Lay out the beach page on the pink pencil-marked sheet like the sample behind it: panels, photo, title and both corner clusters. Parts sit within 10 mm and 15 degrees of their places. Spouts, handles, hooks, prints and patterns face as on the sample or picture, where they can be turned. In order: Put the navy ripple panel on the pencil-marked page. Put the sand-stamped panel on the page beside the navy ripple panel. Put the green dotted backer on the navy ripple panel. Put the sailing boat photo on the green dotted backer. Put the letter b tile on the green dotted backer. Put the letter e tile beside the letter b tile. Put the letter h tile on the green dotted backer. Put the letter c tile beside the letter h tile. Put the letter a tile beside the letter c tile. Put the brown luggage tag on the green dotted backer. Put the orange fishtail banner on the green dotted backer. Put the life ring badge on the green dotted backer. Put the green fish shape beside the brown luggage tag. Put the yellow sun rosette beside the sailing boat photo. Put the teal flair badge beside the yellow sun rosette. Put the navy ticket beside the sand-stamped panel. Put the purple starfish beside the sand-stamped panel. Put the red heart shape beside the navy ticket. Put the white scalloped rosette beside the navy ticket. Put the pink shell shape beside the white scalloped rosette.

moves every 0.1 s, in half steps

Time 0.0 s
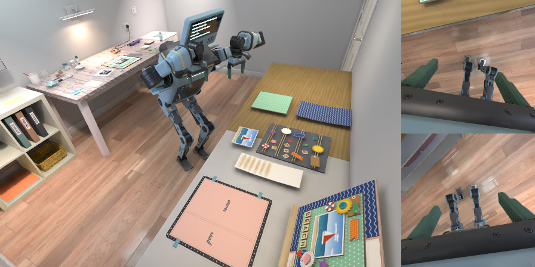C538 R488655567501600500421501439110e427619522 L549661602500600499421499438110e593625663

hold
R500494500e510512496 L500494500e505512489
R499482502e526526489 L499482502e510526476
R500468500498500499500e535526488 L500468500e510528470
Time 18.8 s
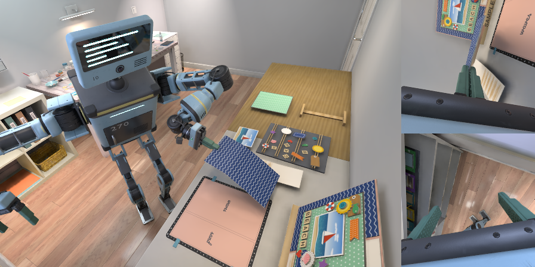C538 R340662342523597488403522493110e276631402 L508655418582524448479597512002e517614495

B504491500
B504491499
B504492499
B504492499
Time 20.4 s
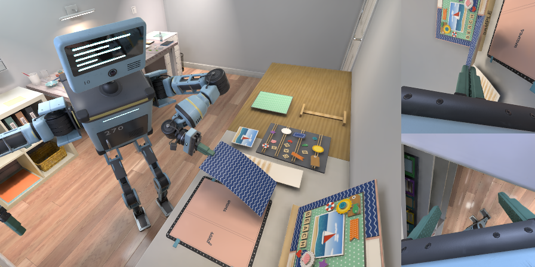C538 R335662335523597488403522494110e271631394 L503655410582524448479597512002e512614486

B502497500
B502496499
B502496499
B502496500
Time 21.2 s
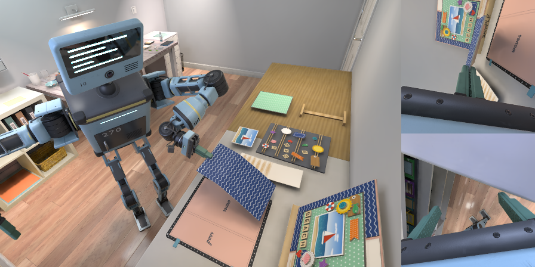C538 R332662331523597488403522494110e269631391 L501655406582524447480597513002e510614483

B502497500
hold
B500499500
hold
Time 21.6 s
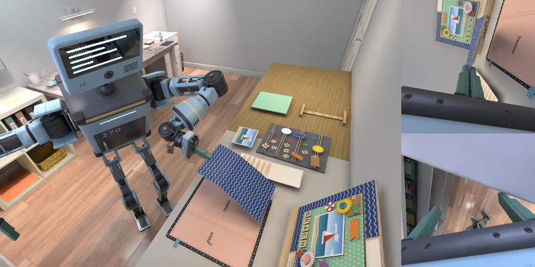C538 R332662331523597488403522494109e268631391 L501655405582524447479597512002e510614482

hold
hold
hold
R500500500500500500500
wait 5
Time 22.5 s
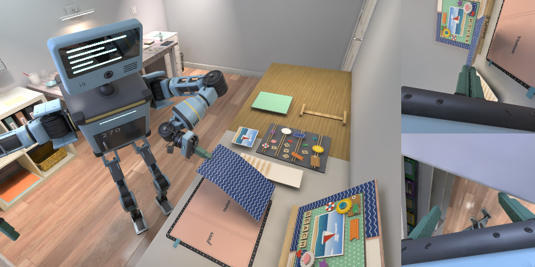C538 R332662331523597488403523494110e268631391 L501655405582524447480597513002e509614482

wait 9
R500496504 L496498494
R502490512 L490496487501498503500
R504482521 L479494478503494503500
R507476531 L472496469504492506500
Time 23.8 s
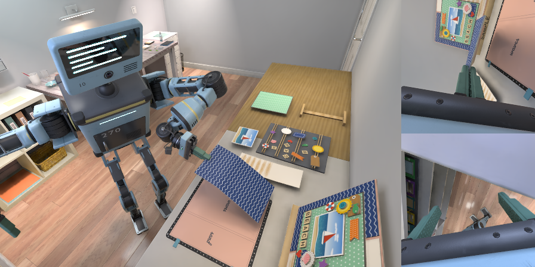C538 R333660333523597488403523494110e267631391 L498655403582526449478597513002e508614478

R509468542 L461506458506492507500
R510462554 L458518455505492509500e458508433
R513458568 L466536467506494511500
R516456578 L479548483505496513500
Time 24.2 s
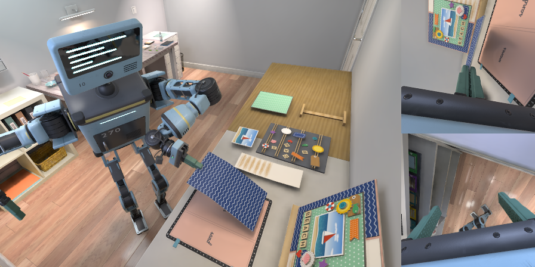C538 R335652344523596488403523494110e266630393 L490658394583533456471594516002e501616466

R519456592 L489554495505498513500
R521460602 L493552501505500513500
R519470601 L494554504507500514500
R518482594502500501500 L494554504508500512500
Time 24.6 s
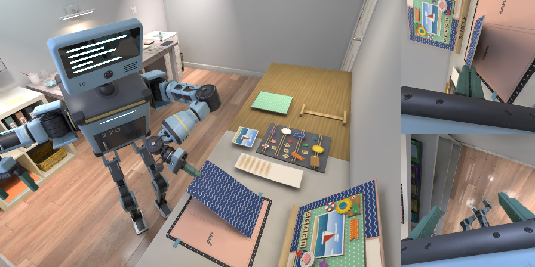C538 R339643365523596487403523494110e264629396 L488670394580544458461590520002e501623464

R516492582 L495554502508500512500e503518499
R516498571 L495552502507500514500
R513502559502500501500 L495550502505500513500
R509506547 L494548504506500511500
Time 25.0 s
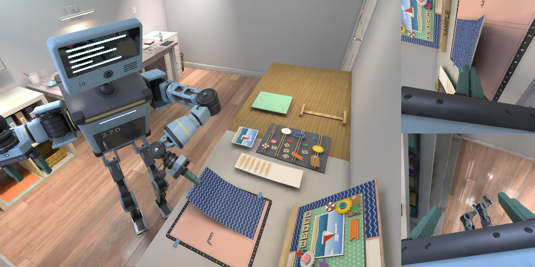C538 R343642381523597488403522495110e264628396 L487681395575553461453585524002e501628464

R507506531 L497536503505500509500
R505502519 L497522501502500505500
R503500510 L497510501501500503500
L500504500
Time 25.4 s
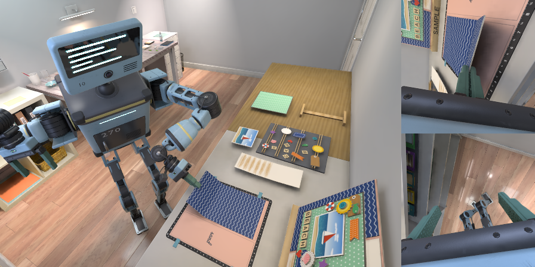C538 R344643386523597488403522495110e264628396 L487687395573557462449582526002e501631464

L500500500
L500500500
hold
L498502499
L497504501500500500512
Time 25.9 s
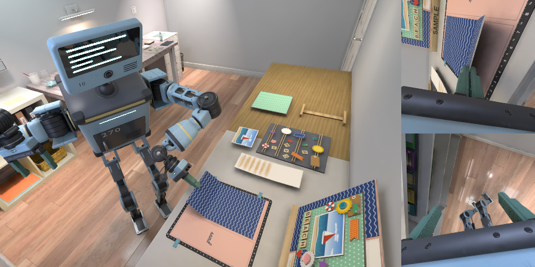C538 R344643386523597488403522495110e264628396 L486687395573557462449582526002e501631464

L500510500
L500516500
L500522500
L497526501
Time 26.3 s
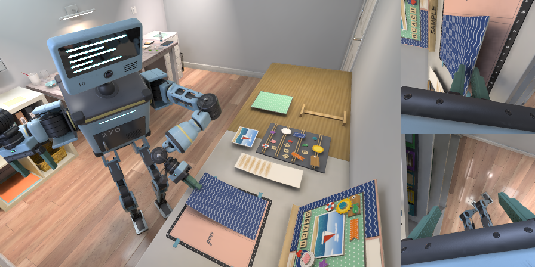C538 R344643386523597488403522495110e264628396 L486690395573557462449582526014e501633464

L497528501
L497524501501502503500
L494516504505502513500e506498507
L490506504511500522500
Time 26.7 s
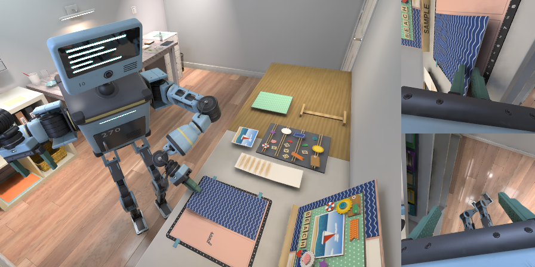C538 R344643386523597488403522495110e264628396 L486696395570561463446580528014e501635464

L484500507512500524500
L483498510512500522500
L483500510510500517500
L486500507507500514500
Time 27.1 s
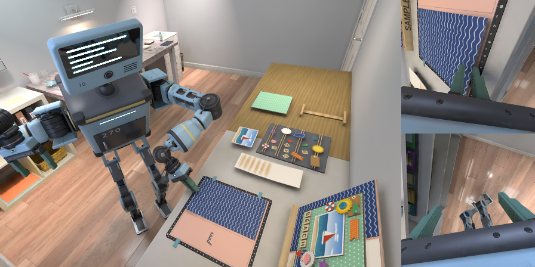C538 R344643386523597488403522495110e264628395 L482695397560574468435567534014e503634466

L492500503
L497500501501500503500
hold
hold
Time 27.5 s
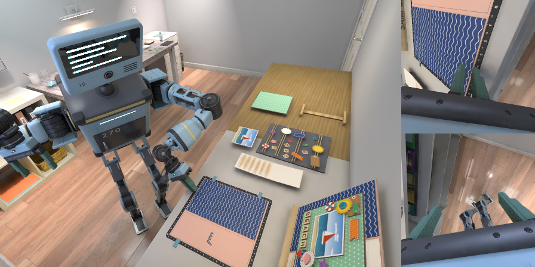C538 R344643386523597488403522495110e264628395 L481696398557576470432564535014e503634466

L497484501
L494466504
L494442509
L505428515501500498503e508454516
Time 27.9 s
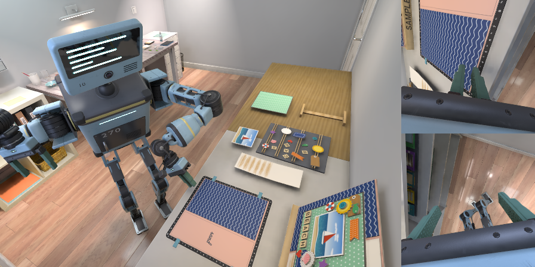C538 R344643386523597488403522495110e264628395 L480686399557576469432565536014e504631467

L540434529498500495500
L577454544497498492500
L598474557497498492500
L601482565495500491500e545492607
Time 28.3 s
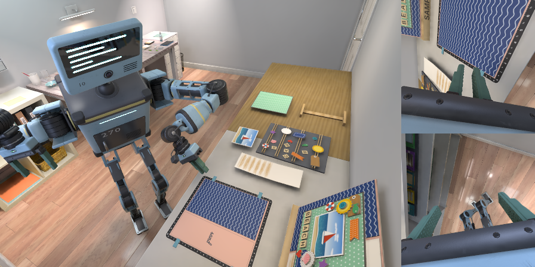C538 R344643386523597488403522495110e264628396 L497677409561572468436569533017e511625481

L595494573496500490500e538500613
L591504578496500490500e532510619
L585516582495500491500e523518624
L579524586495500491500e512524624
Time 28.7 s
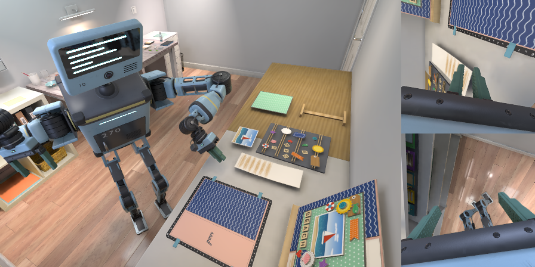C538 R344643386523597488403523495110e264628395 L516679426566567465441575531017e518626507

L569532586495500491500e503528620
L558534580495500491500
L541528560
L526520537500500496500
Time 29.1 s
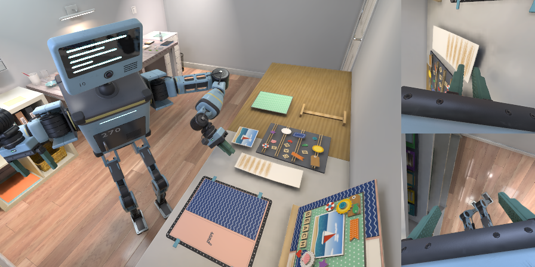C538 R344643386523597488403522495110e264628396 L527685441569562463445578529017e518632530

L513510516
hold
hold
L503508497496498494500
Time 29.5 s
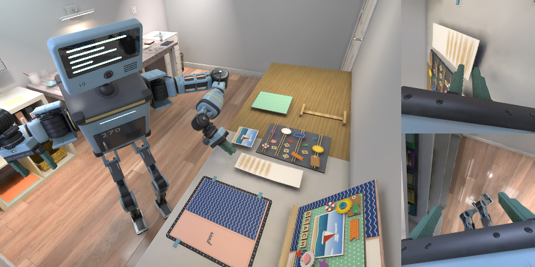C538 R344643386523597488403522495110e264628395 L528686443570561463446579528017e517633533

L509518495493498486500
L513528495489500480500
L515532495488500478500
L516528492490500483500
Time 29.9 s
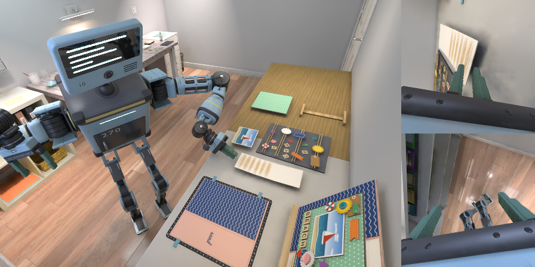C538 R344643386523597488403522495110e264628395 L531692442578547459458588522017e518637530

L517522490494500489500
L520514489
L520510489
L519504490
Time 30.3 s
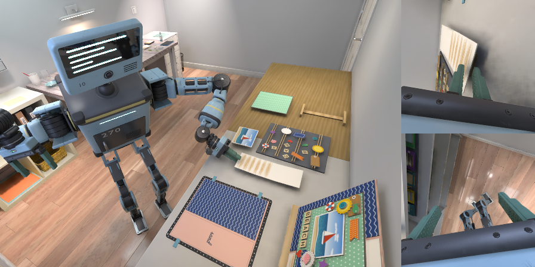C538 R344643386523597488403522495110e264628395 L535695439580544459461590520017e518639527

L514504493e501494492
L509502495
hold
hold
